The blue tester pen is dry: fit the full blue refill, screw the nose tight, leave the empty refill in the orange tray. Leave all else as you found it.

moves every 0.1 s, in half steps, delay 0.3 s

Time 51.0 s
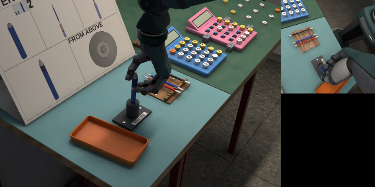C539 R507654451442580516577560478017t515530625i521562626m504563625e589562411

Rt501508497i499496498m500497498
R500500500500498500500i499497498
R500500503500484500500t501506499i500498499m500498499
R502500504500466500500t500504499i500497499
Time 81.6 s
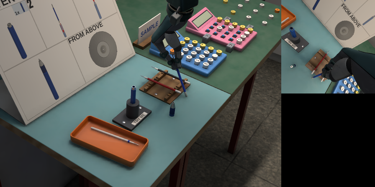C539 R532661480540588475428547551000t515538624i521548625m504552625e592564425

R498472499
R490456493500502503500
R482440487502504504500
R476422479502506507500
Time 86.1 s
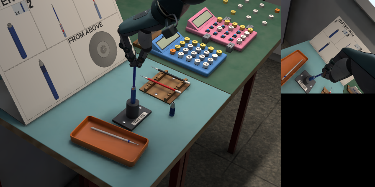C539 R506640450502600500410502544000t515537624i521548625m504552625e606556404

R500542500
R500522500
hold
hold
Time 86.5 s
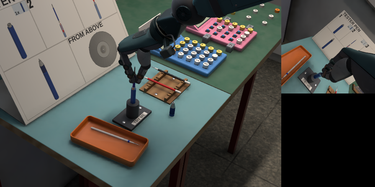C539 R506652450502600500410502544000t515537624i521548625m504552625e602557406

hold
Ri500505501
Rt500499500i500507501m500503500
Rt500493500i500508500m500510501
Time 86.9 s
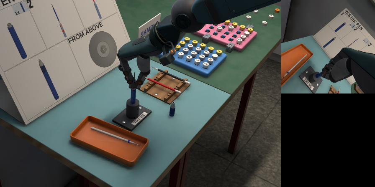C539 R506655450502600500410502544000t515537624i521548625m504552625e600558407

Rt500489500i500515500m500512500
Ri500517500m500513500
Ri500513500m500508500
Rm500504500
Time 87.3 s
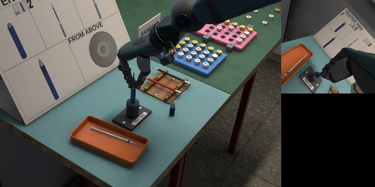C539 R506655450502600500410502544002t515536624i521551626m504555625e600558407

hold
R500496500
R500478500
R500454500
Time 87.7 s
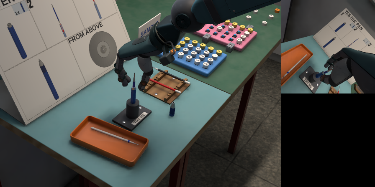C539 R506655450502600500410502544025t515527624i521567625m504568625e601558407

R500430500
R504422501
R528440506500504500500
R554468511500508500500
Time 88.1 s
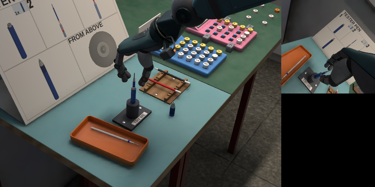C539 R506650450502600500410502544026t515526624i521567625m504568625e603557406

R580498513499514502500
R592522517500516503500
R588544517502516501500
R571562516500514500500
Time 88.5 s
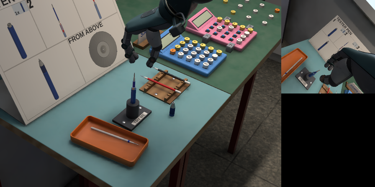C539 R511638451502600500411501546026t515526624i521567625m504568625e611555402

R544582511
R522592507501504498500
R509580504
R503558502
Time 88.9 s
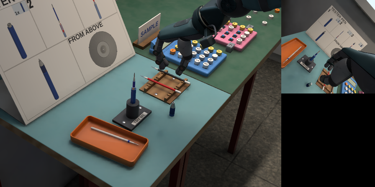C539 R528646454500600500417500556026t515526624i521567625m504568625e620555397

R502530501500500500500
R502510501
hold
hold
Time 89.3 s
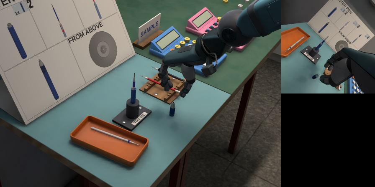C539 R531663454500600500418500557026t515526624i521567625m504568625e614555401

R499522502
R499544502
R497550500
R500544500
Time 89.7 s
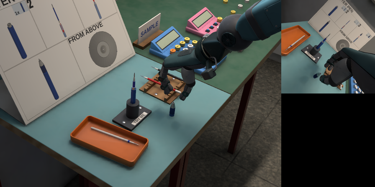C539 R532664455500600500418500558026t515526624i521567625m504568625e613555402

R500538500
R500532500
R500520500
hold
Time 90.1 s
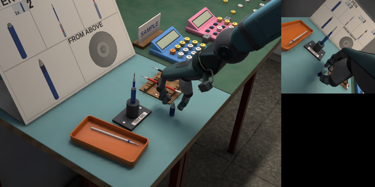C539 R531673455500600500418500557026t515526624i521567625m504568625e606556406

hold
hold
Rt500505500i500495500m500495500
hold
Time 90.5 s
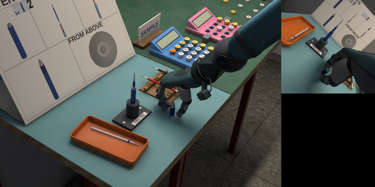C539 R531678455500600500418500558026t515526624i521567625m504568625e603557409

Rt500505500i500495500m500495500
Rt500504500i500495500m500495500
Rt500504500i500495500m500495500
Rt500504500i500495500m500495500
Rt500504500i500495500m500495500
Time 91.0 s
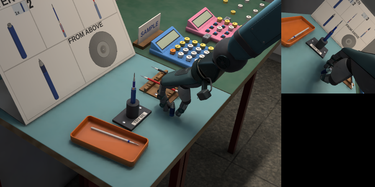C539 R531678455500600500418500558017t515531624i521563625m504563625e603557409

Rt500499500i500499500m500495500
Rt500499500m500495500
Rm500495500
Rt501506499i500495499m500500499
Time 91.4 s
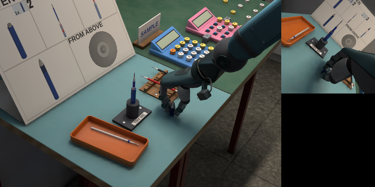C539 R531678455500600500418500558009t515534625i521558626m504557625e603557409

Rt501508498
R500494500
R500482500t500505499
R498464499i500495498m500498500
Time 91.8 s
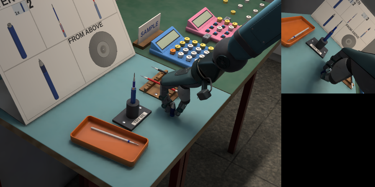C539 R531678455500600500418500558007t515533625i521557626m504553626e603557409

R496446499t500505499
R493426500500498500500
R491410498
R491402498500498500500t501506498m500499499
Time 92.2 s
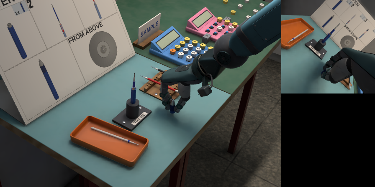C539 R531674455500600500418500557006t515535625i521557626m504555625e606557407

R491400498
R482404497500496500500t501507498
R469414494500494500500i499494498
R448436493498492499500
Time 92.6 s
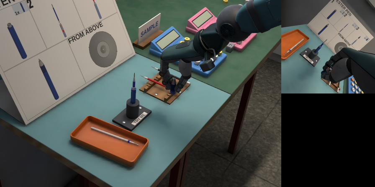C539 R529656454500600500418500557005t515535625i522556626m504554625e616555399

R426464489498488499500
R415488486500486500500
R418502486500488500500
R440514487499492502500
